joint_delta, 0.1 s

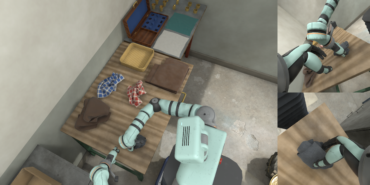R joints 86 18 -67 88 120 -128 37, 433 10 856, 5 -70 -71, -5 71 -70, 58, tips 13 5 106, 18 76 107, 3 76 107. L joints 61 73 -35 113 134 -72 -13, 469 157 989, 4 -21 -98, -16 96 -21, 35, tips 13 -15 105, 18 -63 106, 4 -63 106. Torso joints 186. Base. Camera 185 302 2148, 26 -43 -86, -89 -45 -5

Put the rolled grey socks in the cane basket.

R486527547538492529481523t500485497i500513498m500513498 L501500500500499500501499t500500500i500500500m500500500
